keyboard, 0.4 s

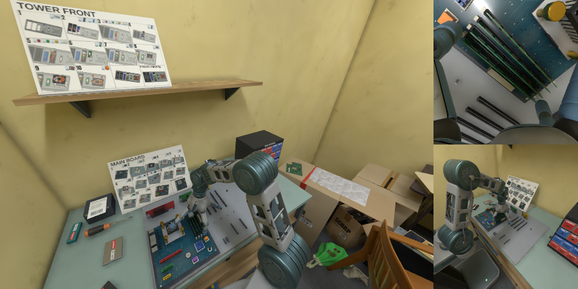R -97 676 460, -11 99 -7, -51 1 86, 143, tips 0 -81 158, 126 0 136, 0 81 158, -126 0 136. Base. Camera 739, 0 48 88, 100 0 0

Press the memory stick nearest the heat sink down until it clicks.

> r18
